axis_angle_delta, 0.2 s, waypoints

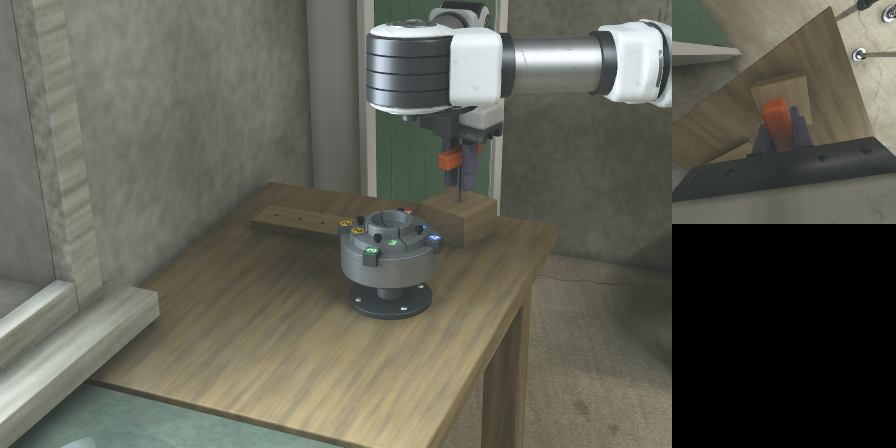R 497 -300 85, 0 0 -100, -71 70 0, 19. Base. Camera 695 1112 687, -1 -90 -43, -100 3 -3

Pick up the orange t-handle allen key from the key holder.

position: 0.0 0.0 0.7; gripper: 0.0
base: 0.0 0.0 0.0
